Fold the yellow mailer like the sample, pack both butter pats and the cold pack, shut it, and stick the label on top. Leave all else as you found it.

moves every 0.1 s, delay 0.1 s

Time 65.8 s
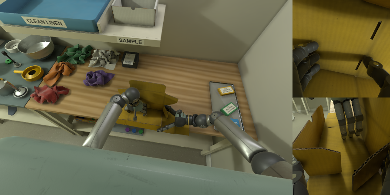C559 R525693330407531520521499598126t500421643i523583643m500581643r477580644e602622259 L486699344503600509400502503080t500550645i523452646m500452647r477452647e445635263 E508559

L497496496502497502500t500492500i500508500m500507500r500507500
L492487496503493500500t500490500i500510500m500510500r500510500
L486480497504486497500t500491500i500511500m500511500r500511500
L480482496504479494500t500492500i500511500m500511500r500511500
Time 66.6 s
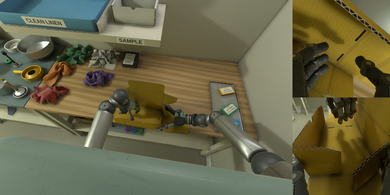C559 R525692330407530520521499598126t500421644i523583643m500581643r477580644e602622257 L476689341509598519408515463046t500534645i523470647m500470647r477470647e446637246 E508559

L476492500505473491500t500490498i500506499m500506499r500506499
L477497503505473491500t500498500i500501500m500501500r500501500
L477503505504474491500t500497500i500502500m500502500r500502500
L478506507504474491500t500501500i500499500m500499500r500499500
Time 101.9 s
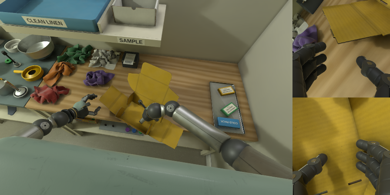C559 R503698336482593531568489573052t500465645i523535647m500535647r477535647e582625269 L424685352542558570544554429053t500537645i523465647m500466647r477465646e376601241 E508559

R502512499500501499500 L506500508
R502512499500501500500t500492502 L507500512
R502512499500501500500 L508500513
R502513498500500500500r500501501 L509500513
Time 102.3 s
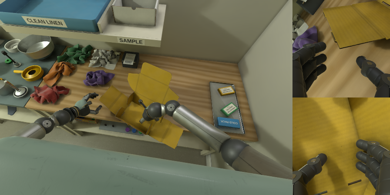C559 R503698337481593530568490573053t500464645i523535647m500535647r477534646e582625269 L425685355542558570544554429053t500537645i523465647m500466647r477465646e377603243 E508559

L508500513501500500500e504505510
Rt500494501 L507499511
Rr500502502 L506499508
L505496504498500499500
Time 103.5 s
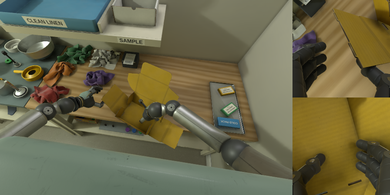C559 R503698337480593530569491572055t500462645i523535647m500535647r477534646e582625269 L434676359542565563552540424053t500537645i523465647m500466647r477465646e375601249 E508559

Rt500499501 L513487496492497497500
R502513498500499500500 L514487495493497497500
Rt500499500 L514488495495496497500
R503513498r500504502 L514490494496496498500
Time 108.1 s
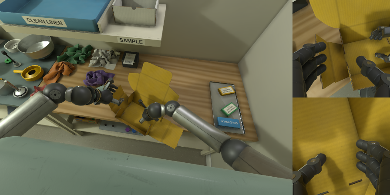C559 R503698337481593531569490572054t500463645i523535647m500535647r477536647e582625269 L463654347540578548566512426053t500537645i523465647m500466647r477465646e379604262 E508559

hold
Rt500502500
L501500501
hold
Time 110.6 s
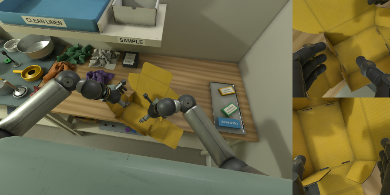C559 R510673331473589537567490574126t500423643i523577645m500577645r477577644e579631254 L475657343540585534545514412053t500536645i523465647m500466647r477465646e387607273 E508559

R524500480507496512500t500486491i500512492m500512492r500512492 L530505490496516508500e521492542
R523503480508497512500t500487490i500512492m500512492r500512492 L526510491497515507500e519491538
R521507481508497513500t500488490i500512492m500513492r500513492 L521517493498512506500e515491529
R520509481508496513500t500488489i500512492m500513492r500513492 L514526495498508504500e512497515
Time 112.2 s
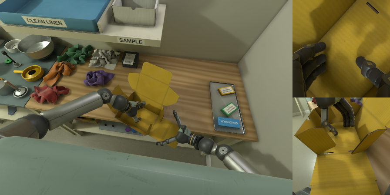C559 R529688314420531551554499584126t500398625i523602629m500603629r477603629e610621219 L490698340535592517516512402052t500536644i523465647m500466647r477464646e403614288 E508559

hold
Lt500502502
Lt500502502r500501502
hold
R500500502 Lt500502502
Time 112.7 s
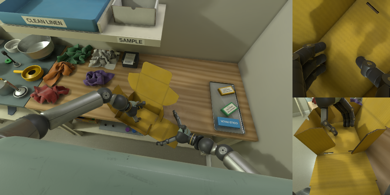C559 R529688314420531551554499584126t500398625i523602629m500603629r477603629e610621220 L490698340535592517516512402053t500536644i523465647m500466647r477465646e403614288 E508559

hold
Lt500502502
hold
hold
R498497505493500504500
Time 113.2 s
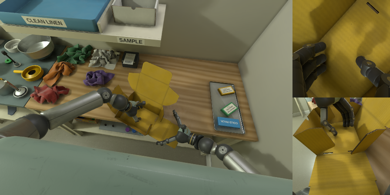C559 R529688315420531551554499584126t500398625i523602629m500603629r477603629e610622220 L490698340535592517516512402053t500536645i523465647m500466647r477465647e403614288 E508559

R495494509486500508500
R493493513482500511500 Lt500503502
R491492515479500513500
R489491516478500513500
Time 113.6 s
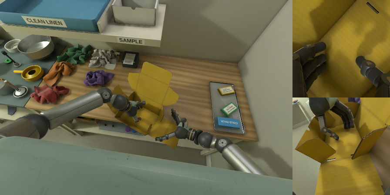C559 R527685319416530545552524582126t500398625i523602629m500603629r477603629e609623224 L490698340535592517516512402053t500536645i523465647m500466647r477465647e403614288 E508559

R487492517480500511500 L499513498t500503501
R482494516487499507500
R479498513495499503500
R478502507502500498500
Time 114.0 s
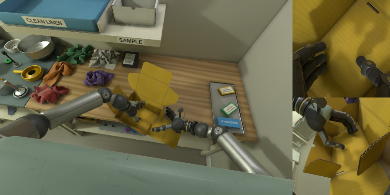C559 R520682325412528537547550573126t500398625i523602629m500603629r477603629e604626234 L490698340535592517516512402053t500537645i523465647m500466647r477466647e403614288 E508559

R480505500509500494500
R484509491516500491500 Lr500499501
R487512485521500488500
R489514484522500487500e498500481 Lr500498501
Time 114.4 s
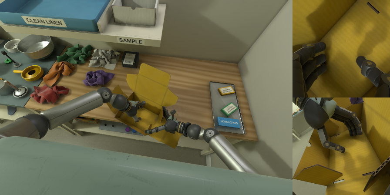C559 R512685324415530542551532580126t500398625i523603628m500603629r477603629e600628233 L490698340535592517516512402053t500537645i523465647m500466647r477466647e403614288 E508559

R492515489520500488500
R497513497515500491500
R501511503509500494500
R506506510504500497500
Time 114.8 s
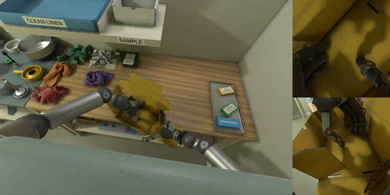C559 R510692321419531551554502584126t500398625i523603628m500603629r477603629e598629227 L490698340535592517516512402053t500536645i523465647m500466647r477465647e403614288 E508559

R507503513
R505501509 Lt500503501r500498500
R502501503500500500500
hold
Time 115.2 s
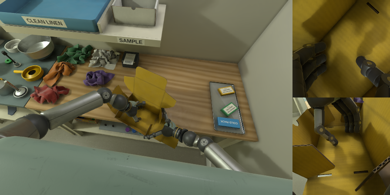C559 R512693324420531551554499584126t500398625i523602629m500603629r477603629e598629230 L490698340535592517516512402053t500536645i523465647m500466647r477465646e403614288 E508559

Lr500498501
Rt500510510i500495505m500495504r500495505
Ri500490508m500487510r500488509
Ri500487510m500487510r500487510
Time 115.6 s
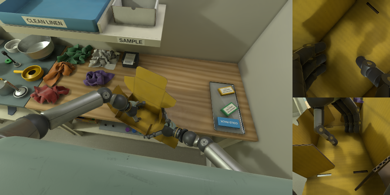C559 R512693324420531551554499584126t500400628i523601630m500600631r477601631e598629230 L490698340535592516516511402053t500536645i523465647m500466647r477465646e403614288 E508559

Rt500510508i500488508m500486509r500486509
Rt500519512m500486508r500486508
Rt500521513m500486508r500486508 Lr500498502
Rt500522512i500495503m500485507r500489505
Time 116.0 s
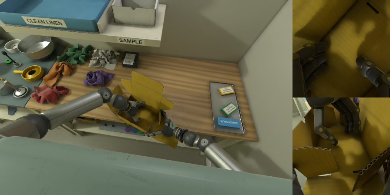C559 R512693324420531551554499584126t500413638i523590638m500585641r477583642e598629230 L490698340535592516516512402053t500536645i523465647m500466647r477465646e403614288 E508559

Rt500523511m500485507r500491504 Lt500504502
Rt500523509i500497502m500485506r500488504
Rt500521509r500485506
Rt500519508 Lt500505501
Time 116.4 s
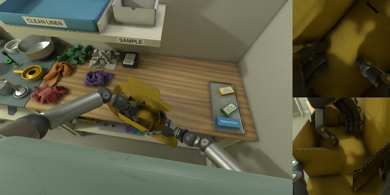C559 R512693324419531551553499585126t500421643i523586640m500582643r477580644e598629231 L490698341535592517516512402052t500536645i523465647m500466647r477465647e403614288 E508559

hold
hold
Rt500514506m500488505r500489505 L499504498r500498501
Rt500505502m500496502r500496502 L498493497
Rt500499500m500501500r500500499 L498474497t500505501
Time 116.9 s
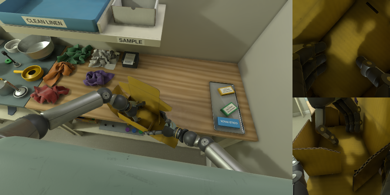C559 R512693324419531550553499585126t500420643i523586641m500582643r477581644e598628230 L489698340535592517516512402054t500537645i523465647m500466647r477464648e403614288 E508559

Ri500501500r500500499 L499456497t500501500r500501499e489487507
Rt500499500i500502499m500500499r500501500 L498448496t500498499e489484511
Rt500500499r500501500 L495447498500498499500t500497499e489483511
Rt500498498i500503497m500502498r500502498 L487451505500494496500
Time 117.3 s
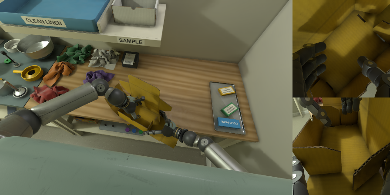C559 R512693324420531551553499584126t500417642i523587640m500584642r477583643e598629229 L489679338535592518516513402055t500539645i523465647m500466647r477464647e398609289 E508559

Rt500495496i500504496m500505496r500504496 L478458512501489493500
Rt500495495i500501498m500503497r500503497 L468465519502484490500t500499500
Ri500499500m500500499r500501499 L462473522502482488500
Ri500497502m500497502r500499501 L458479526503481488500
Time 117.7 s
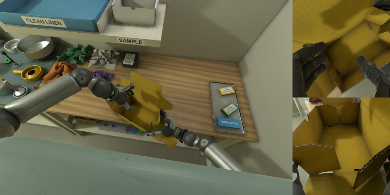C559 R512693323420531551554499584126t500414638i523590637m500587639r477586640e598629229 L478662345541587527537512408054t500537645i523465647m500466647r477465647e387601286 E508559

Rm500498501 L458487528503483489500
Rt500507504i500495502m500495502r500495502 L457495530502485490500
Rt500516508i500493503m500492503r500491503 L456500531502486491500
Rt500522510i500492504m500490504r500489504 L454503532503486491500
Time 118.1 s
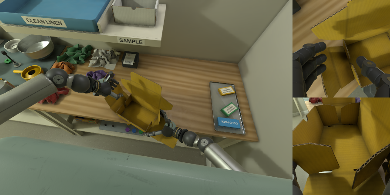C559 R512693324420531551554499584126t500414638i523586639m500584640r477582642e598629229 L459657358546579541560506420053t500537645i523465647m500466647r477465647e375592276 E508559

Rt500518508i500492504 L456505531502487492500e491490491
Rt500511505i500494503m500493504r500493504 L464509527502489493500
Rt500507503r500492504 L472515523502490495500
Rt500504502i500497502m500496503r500495503 L487525515501494497500
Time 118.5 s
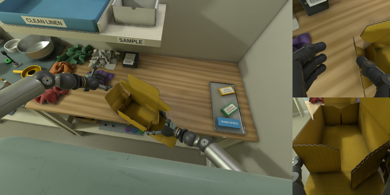C559 R512693324420531551554499584126t500422643i523581642m500580642r477579643e598629229 L441660371547572551574501432053t500537645i523465647m500466647r477465647e371587272 E508559

Rt500501501i500499501m500498501r500497502 L499532509
Rt500499500i500501500m500499500r500498501 L504532505
Rt500498499i500501500m500500499r500499501 L505524503
Rt500499500i500499501m500498501r500497501 L504514500500499500500
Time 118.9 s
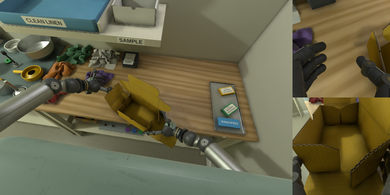C559 R512693324420531551554499584126t500420642i523581642m500580643r477579644e598629229 L440673376546571553576500435053t500537645i523465647m500466647r477464647e376596272 E508559

Ri500499501
Rm500499501r500497501
Rt500501500r500499501
hold
Rt500500499
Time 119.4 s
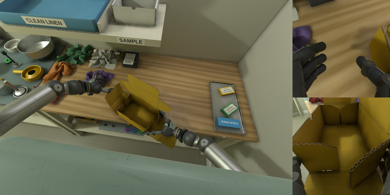C559 R512693324420531551554499584126t500418641i523581642m500580643r477579644e598629229 L441676376546571554576499435053t500537645i523465647m500466647r477465647e378598272 E508559

R501499499r500499500 L500499498
R501499498i500501500 L500498497
Rt500500501
Rm500499501r500501500
Rt500501501
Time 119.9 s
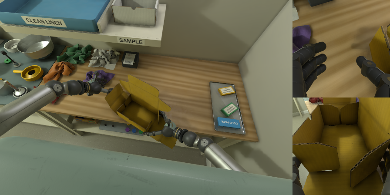C559 R512693323420531551554499584126t500417640i523582642m500580643r477579644e598629228 L440676375546571554576499435053t500537645i523465647m500466647r477465647e378598272 E508559

Rr500500501
Ri500499500
Rt500501500m500499500r500499500 L501499500
Rt500499500i500501500m500499500r500500499 L504498502500501500500
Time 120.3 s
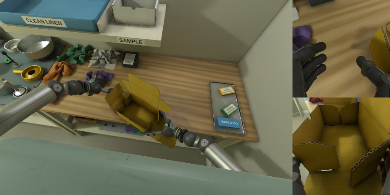C559 R512693323420531551554499584126t500417641i523582642m500580643r477579644e598629228 L440676375546571554576499435053t500537645i523465647m500466647r477465647e378598272 E508559

Rm500501500r500501499 L507497503500503500500
Rt500499499i500501499m500501499r500502499 L509496504500503500500
Rt500500499i500501499m500501499r500502499 L511494502
Rt500499499i500501499m500502499r500502499 L513492497500501501500
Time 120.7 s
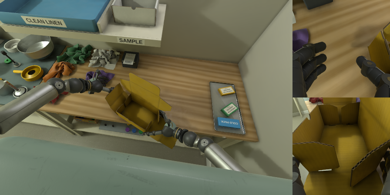C559 R512693323420531551554499584126t500415640i523584641m500581642r477580643e598629228 L443675377548571552574499433053t500537645i523465647m500466647r477464647e379598274 E508559

Rt500495497i500505497m500505497r500505497 L515490493
Rt500495497i500505497 L516489490500499500500
Rt500495497i500504497 L516491488
Ri500502498 L516492488499499501500
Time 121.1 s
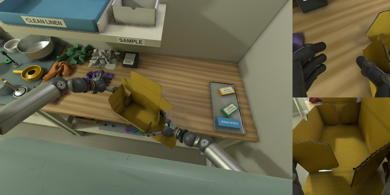C559 R512693323420531551554499584126t500411637i523589638m500586640r477585641e598629228 L449671374547571552574500433053t500537645i523465647m500466647r477464647e379599274 E508559

Rt500498498 L516493489499498501500
Rt500500499 L514494490e500500500
Rt500502501m500499500 L510496492
Ri500499500 L505497496
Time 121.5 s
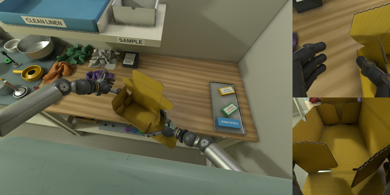C559 R512693323420531551554499584126t500409635i523591636m500586639r477585640e598629229 L455668370546572552576500435053t500537645i523465647m500466647r477465647e379599273 E508559

Rt500503502i500496502m500498501r500497502
Rt500506503i500495503m500497502r500495502
Rt500507504i500494503m500496502r500494502
hold
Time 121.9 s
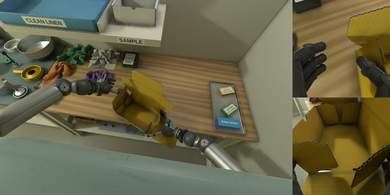C559 R512693323420531551554499584126t500411637i523588638m500584640r477582642e598629229 L456668370546572552576499435053t500537645i523465647m500466647r477464647e379599273 E508559

Ri500497502r500498501
Rt500505503i500499501m500498502r500498502
Rt500504502
Rm500497502r500497502
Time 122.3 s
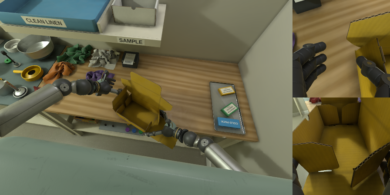C559 R512693323420531551554499584126t500414638i523586639m500583641r477580643e598629229 L456668370546572552576499435053t500537645i523465647m500466647r477465647e379599273 E508559

Rt500502501m500498501
Rt500499500i500498501
Rm500499500r500499501
Rt500501501m500498501r500498501 L503499498
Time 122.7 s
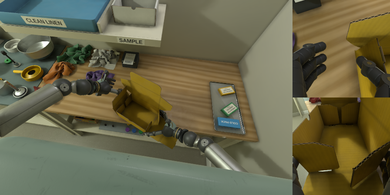C559 R513693323420531551554499584126t500414638i523585640m500582642r477579644e598629229 L456668370546572552576499435053t500537645i523465647m500466647r477464647e379599273 E508559

Rt500505503i500497502m500497501r500496501 L507498495500499501500
Rt500505502m500498501 L512498491
Ri500496502m500497501 L516498488500499500500
Rr500497502 L517499487499498500500
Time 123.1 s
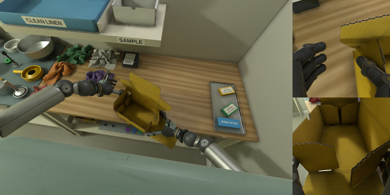C559 R512693323420531551554499584126t500416639i523583641m500581642r477578644e598629228 L460668367545573552576500435053t500537645i523465647m500466647r477464647e379600273 E508559

Rt500503502i500497502m500497502r500495503 L517500487499498501500
Rt500507503i500496502m500496502r500493503 L518500487500498501500
L518502487500498501500
Rt500504502i500498501m500498501r500495502 L519504486500498502500
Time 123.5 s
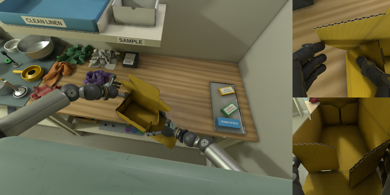C559 R513693323420531552554499584126t500418640i523580643m500578643r477577645e598629228 L467668362542573553578500438053t500536645i523462647m500466647r477464647e381603272 E508559

Rt500501501m500500501 L517505487500498505500
Rt500500501m500501500 L516507489501497506500
Rr500497501 L513510491503497505500
Ri500501500m500498500 L511513490502497503500t500502500e509510496
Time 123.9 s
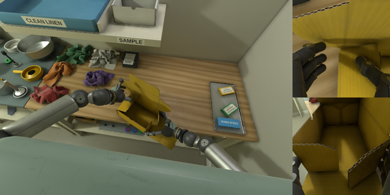C559 R512693323420531551554499584126t500417640i523579643m500579644r477576645e598629228 L474671358535575555580506441052t500535645i523465647m500466647r477464647e385608271 E508559

Rm500498501 L508516492501496500500e507509496
Rm500499501r500498501 L504517495499497498500t500503500
Rr500499501 L503518497497498497500
Rt500501500 L502518499496498496500
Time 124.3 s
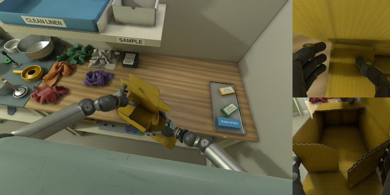C559 R512693323420531551554499584126t500417641i523580643m500578644r477576645e598629229 L476678355533575557583505445052t500535645i523465647m500466647r477464647e389612269 E508559

Rr500499501 L500519500496499497500t500503501
L500517501497500498500
L501515502497500498500
Rt500500501r500499500 L500514501497500498500
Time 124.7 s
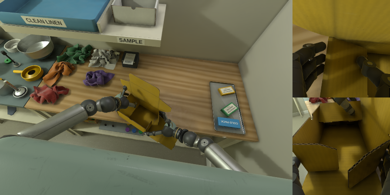C559 R512693323420531551554499584126t500417640i523580643m500578644r477577645e598629229 L477686356536577553584498446055t500538645i523465647m500465647r477464647e391614269 E508559

Rm500499500 L500512501498500498500
Ri500501500 L500508501499500499500r500501500
Lt500499500
hold
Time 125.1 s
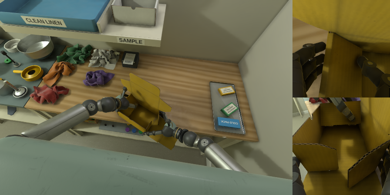C559 R512693323420531551554499584126t500416640i523581643m500578644r477577645e598629229 L477690356538577551584495446055t500539645i523465647m500465647r477464647e393616269 E508559

hold
L500500500t500500499i500503500m500503500r500503500
L500500501501500501500i500505500m500505500r500505500
Rm500500501 L500499501i500505500m500505500r500505500
L501498502502501502500i500505500m500505500r500499500
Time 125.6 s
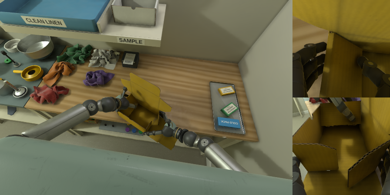C559 R512693323420531551554499584126t500416640i523582643m500578644r477577645e598629229 L477690357537578551584496446053t500539645i523468647m500468647r477467647e394616269 E508559

L501498502i500506500m500499500r500499500
Rm500499500 L501498502502500501500t500500501i500506500m500499500
L501498502502500502500t500495500i500502499m500503499r500504499
Rt500501500 L501499501502501502500t500489499i500503499m500506499r500506499
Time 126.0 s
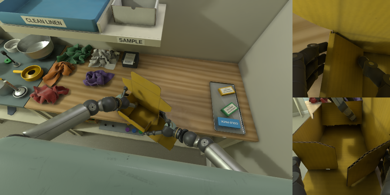C559 R512693323420531551554499584126t500416641i523582643m500579644r477577645e598629228 L477690358536577553583499445054t500540645i523471647m500468647r477467647e394616269 E508559

L500499502t500484498i500506498m500508499r500508499
L500499502501501501500t500487498
L500498501502501502500t500489498i500509498m500509499r500509499
L500498500t500491498i500510498m500510498r500510498
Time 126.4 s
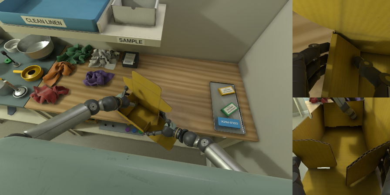C559 R512693323420531551554499584126t500416640i523582643m500579644r477576645e598629228 L477690359535577553583501444038t500530644i523475646m500474646r477472646e394616270 E508559

L500498500501500501500t500492498i500510498m500510498r500509498
Lt500492499i500509499m500509499r500508499
L500499500501500500500t500492499m500507499r500507499
L499499500t500492499i500506499m500507499r500506499
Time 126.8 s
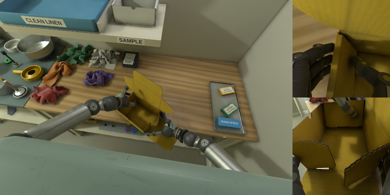C559 R512693323420531551553499584126t500415640i523582642m500578644r477576645e598629228 L477689360534576555582503443025t500524643i523482645m500481646r477479645e395616270 E508559

Lt500492499i500506499m500507499r500507499
L499499499i500506499m500507499r500507499
L499499499t500493498i500507499m500507498r500507499
L499499500t500493498i500507499m500508498r500507499
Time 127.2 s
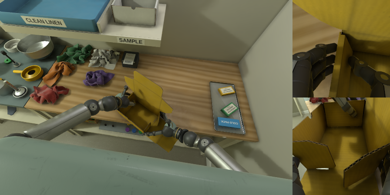C559 R512693323420531551553499585126t500415639i523582643m500578644r477576645e598629229 L476689360534576555582504443018t500520643i523486645m500485646r477483646e394616270 E508559

L499499500501500499500t500493498r500507498
L499498499t500493498
L498499499t500492498i500505499
Lr500506499
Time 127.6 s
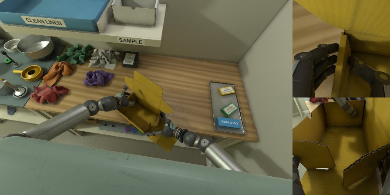C559 R512693323420531551553499585126t500415639i523582643m500578644r477576645e598629229 L476689361535575556582503444014t500519643i523488646m500487646r477486645e394616270 E508559

L499499500t500494498r500505499
L499498500t500496499i500503499m500504499r500503499
Rt500501501i500501499m500504498r500506497 Lr500503499
hold
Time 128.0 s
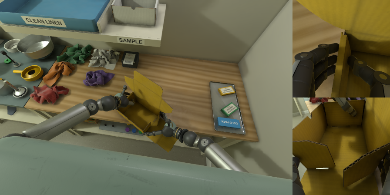C559 R512693323420531551553499585126t500415639i523582643m500579644r477577645e598629229 L475689361535575555582503443014t500519644i523488646m500487646r477486646e394616270 E508559

Lt500494499i500504499m500505499r500504499
hold
Rm500501499 Lt500493498i500505499r500505499
Lt500491497i500505498m500506498r500506498
Li500506498
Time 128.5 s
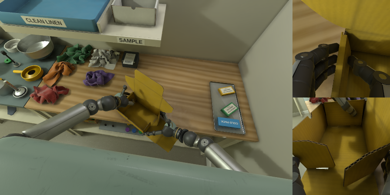C559 R512693323420531551554499584126t500415640i523583642m500582642r477582642e598629229 L475689361535575556582503443014t500519644i523489646m500488646r477486646e394616270 E508559

L499499499t500489496i500507498m500507498r500507498
hold
L500499499i500506498
hold
hold
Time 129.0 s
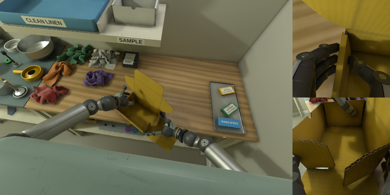C559 R512693323420531551554499584126t500415640i523583642m500583642r477582642e598629229 L475689361535575556582503443013t500519644i523490647m500488646r477487646e394615270 E508559

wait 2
Rt500500499i500501500m500501500r500501499 Lt500484494i500508497m500509497r500509497
Rt500496497i500505497m500505497r500506496 Lt500483493i500509496m500510496
Rt500491493i500509493m500510493r500510493 Lt500483493i500510496m500511496r500510496
Rt500490492i500510492m500510492r500511492 Lt500483493r500510496
